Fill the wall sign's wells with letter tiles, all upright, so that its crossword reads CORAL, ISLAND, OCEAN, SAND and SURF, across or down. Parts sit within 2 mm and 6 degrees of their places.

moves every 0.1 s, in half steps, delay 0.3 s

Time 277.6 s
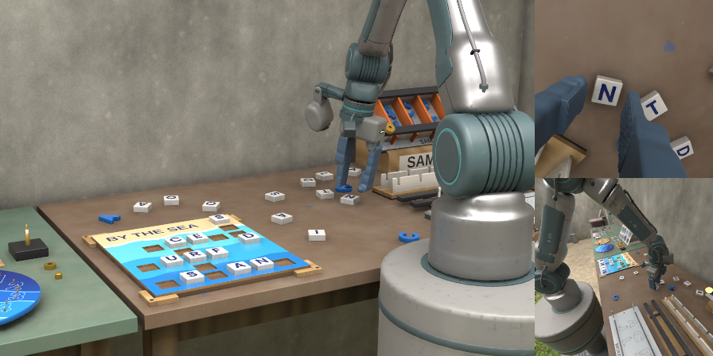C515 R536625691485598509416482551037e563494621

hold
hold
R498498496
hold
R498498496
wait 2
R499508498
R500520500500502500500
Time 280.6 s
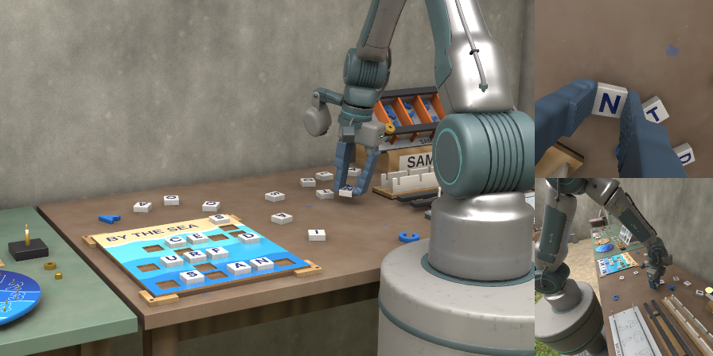C515 R534626689485599508415483549028e562494621

R435484425500466500500
R434486422498464501500
R433488420499464503500
R433490420499464503500
R433490420498462501500
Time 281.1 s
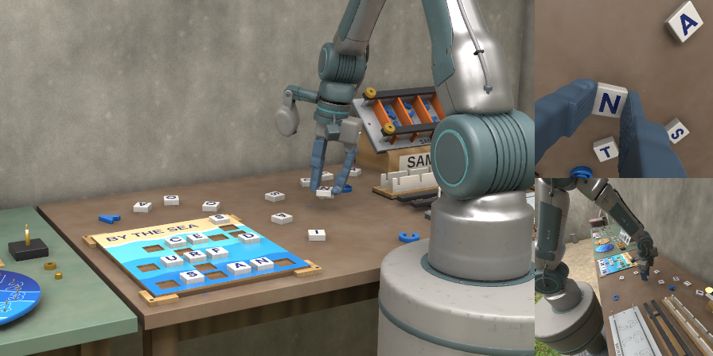C515 R518623672484599504404484522028e556489611

R434492422498462501500
R434496422498464501500
R436498421499464503500
R436500423499464503500
R440502426498466501500
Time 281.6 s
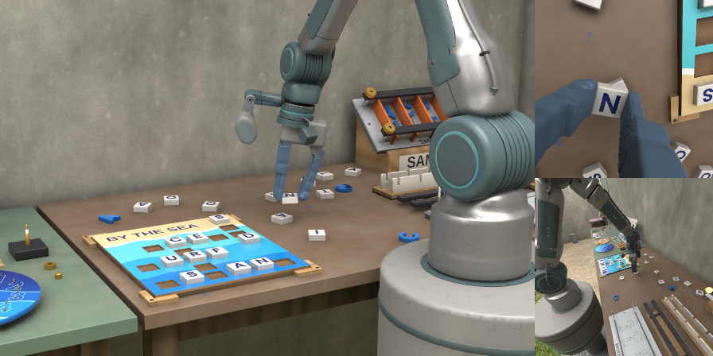C515 R500621651484599498402483488028e550487602

R442506431498468501500
R451510443498472501500
R462512453498478501500
R476510469499486503500
R488508483499492503500
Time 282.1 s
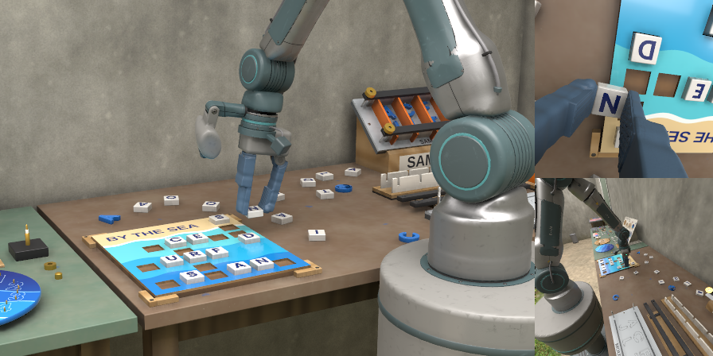C515 R484623632485599493410484459028e542488596

R498504494
hold
hold
hold
hold
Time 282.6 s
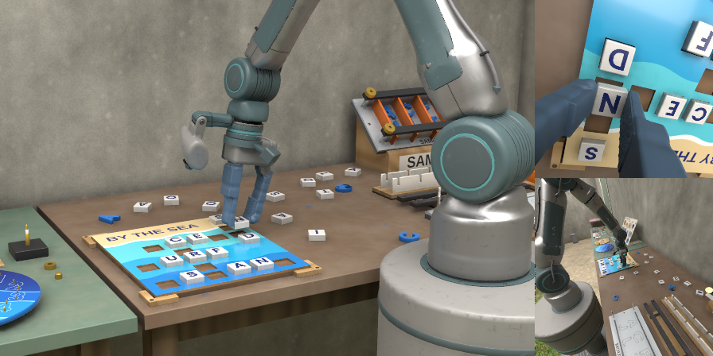C515 R480625628485598491414482453028e539489596

hold
R503498501
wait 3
R504502498501500502500
R504508498
R503510501501500502500
R500512500
R502510499
